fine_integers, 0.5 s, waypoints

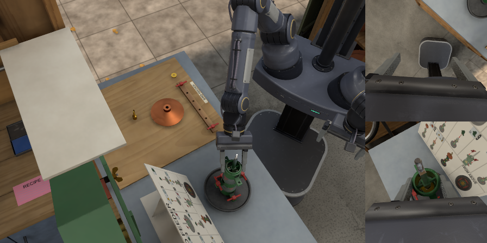R 599 -92 199, 54 35 -76, 54 -84 -1, 57. L 413 163 301, 0 0 -100, 0 -100 0, 110. Base. Camera 1114 30 1306, -45 -27 -85, -53 85 0
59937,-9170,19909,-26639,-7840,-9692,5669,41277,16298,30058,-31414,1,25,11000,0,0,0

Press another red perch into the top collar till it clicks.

59950,-9179,19484,-26642,-7848,-9692,7169,41296,16298,30050,-31411,0,37,11000,2,1,2
